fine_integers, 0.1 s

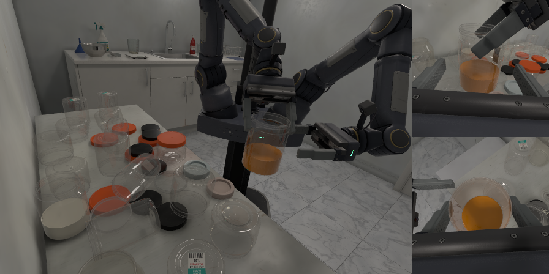R 540 4 264, 67 12 -73, 18 -98 0, 90. L 527 66 235, 18 -98 -7, -98 -18 0, 110. Camera 1009 -85 449, -89 -10 -44, -16 98 9
53984,404,26392,-28518,-2537,-11298,9023,52724,6558,23457,13937,-11650,12994,11000

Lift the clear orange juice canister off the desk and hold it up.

53975,322,26470,-28511,-2521,-11314,8058,52729,6540,23455,13942,-11654,12989,11000
